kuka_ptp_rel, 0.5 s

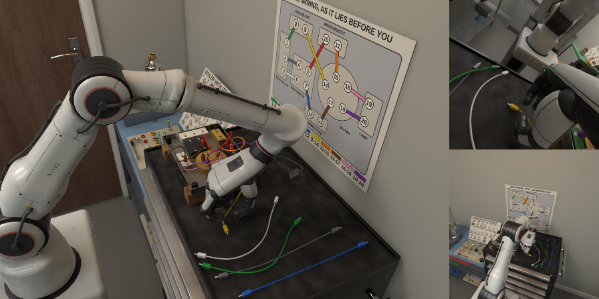R joints 7 32 84 -43 128 137, 519 -69 27, -4 1 -100, -98 18 4, 8, tips 25 45 155, 25 88 156, 9 61 105, -14 57 94, -30 56 84. Torso joints 527. Base. Camera 238 -651 740, 34 72 -60, 91 -42 0

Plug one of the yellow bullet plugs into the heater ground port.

PTP_REL {A1 -5.49, A2 0.56, A3 4.44, A4 -5.78, A5 -6.13, A6 10.07}
GRIP(5.4)
SET_thumb({thumb_x -0.1, thumb_y 2.4, thumb_z -0.5})
SET_index({index_x 0.0, index_y -1.6, index_z -0.3})
SET_ring({ring_x -0.9, ring_y -0.2, ring_z -0.1})
SET_little({little_x 0.2, little_y 0.2, little_z 1.1})
